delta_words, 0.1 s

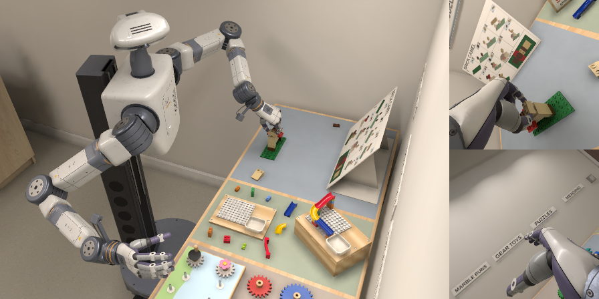R -180 878 665, 97 -9 21, 16 -39 -91, 96, tips 15 -12 123, 21 106 124, 4 106 125, -13 107 122, -28 104 102. L 156 1092 1407, 13 95 27, -90 0 43, 14, tips 15 -28 124, 15 -68 125, 6 -45 63, -10 -42 56, -22 -42 51. Base. Camera 1206, -3 64 76, 100 4 0

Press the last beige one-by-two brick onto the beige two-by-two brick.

L down 1 away 1 tipright 1 close 14t502481494i503520494m500500500r500500501l500500500 B500500500
